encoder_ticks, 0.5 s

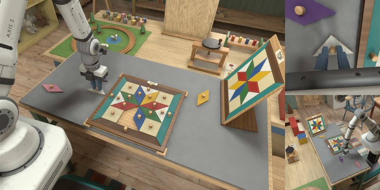R joints 6 38 126 1 16 -4, 471 -39 38, 0 0 -100, -5 -100 0, 18. Torso joints 542. Camera -98 -437 680, 66 21 -72, 30 -95 1
2111,2481,3486,2058,2226,2007,18,542

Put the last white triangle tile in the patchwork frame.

2111,2485,3484,2058,2224,2007,11,542
